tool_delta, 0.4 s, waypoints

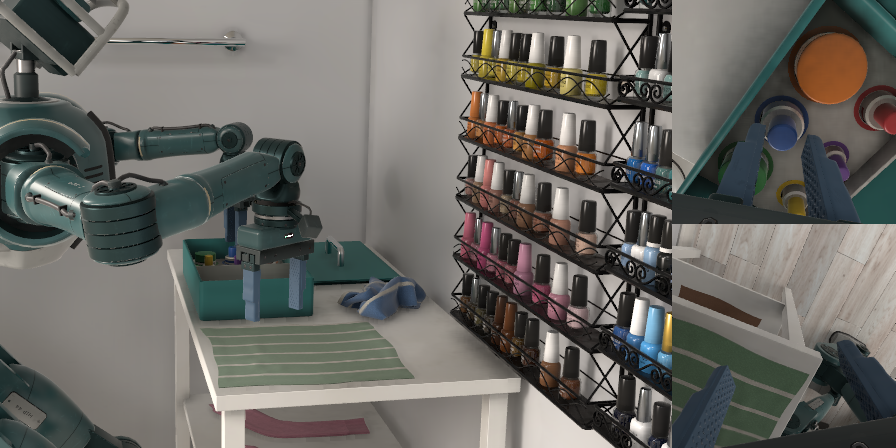R -78 428 1469, -1 100 0, -65 -1 -76, 78. L -199 488 2177, 1 100 0, 60 -1 -80, 29. Base. Camera 1273, 0 20 98, 100 -2 0

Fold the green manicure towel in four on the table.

R527414529500500535466 L502552464500499523515 B500500500
